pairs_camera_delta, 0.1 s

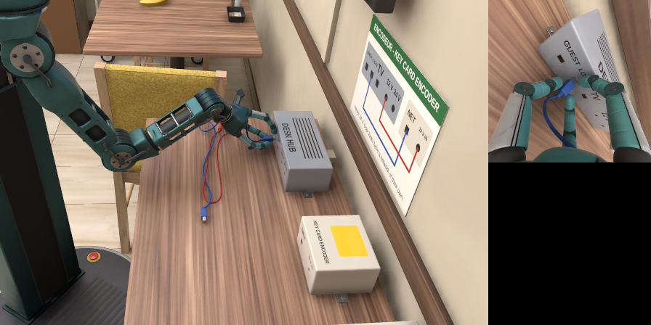R 67 -77 1402, 80 40 43, 38 21 -90, 30, tips 0 -22 152, 22 13 153, -19 11 152. Base. Camera 855, 7 -78 -62

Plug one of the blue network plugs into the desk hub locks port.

position x=-3 y=+1 z=+1 rotation rx=+0.1 ry=+0.1 rz=+0.0 grip=+2 thumb thumb_x=+0 thumb_y=+0 thumb_z=+0 index index_x=+3 index_y=+2 index_z=+1 middle middle_x=-1 middle_y=+0 middle_z=+0 | base forward=+0 left=+0 turn_left=+0.0
